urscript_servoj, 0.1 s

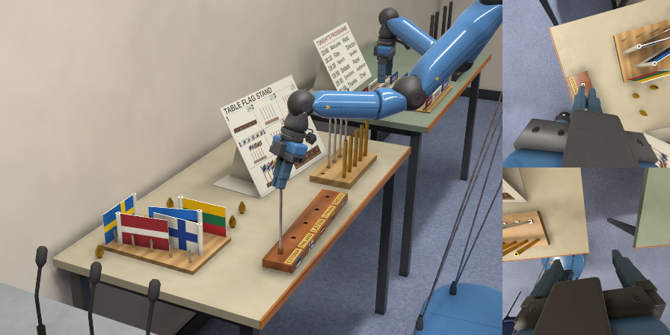R joints 20 21 95 0 -115 -20, 518 -373 1033, 0 0 -100, 0 -100 0, 94. L joints 41 39 59 -6 -79 19, 552 656 1015, 17 28 -94, 86 -51 0, 7. Torso joints 817. Base. Camera -108 2367 1865, 36 -84 -40, -92 -39 -1
servoj([0.3447, 0.3598, 1.6531, -0.0002, -2.0103, -0.3445]) # right
rq_move(0) # right
servoj([0.7143, 0.6761, 1.0254, -0.1071, -1.3823, 0.3256]) # left
rq_move(235) # left
set_torso([0.817])
set_base([0.000, 0.000, 0.0000])

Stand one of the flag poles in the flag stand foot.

servoj([0.7145, 0.6767, 0.9956, -0.1049, -1.3542, 0.3286]) # left
rq_move(254) # left
set_base([0.000, 0.000, -0.0002])
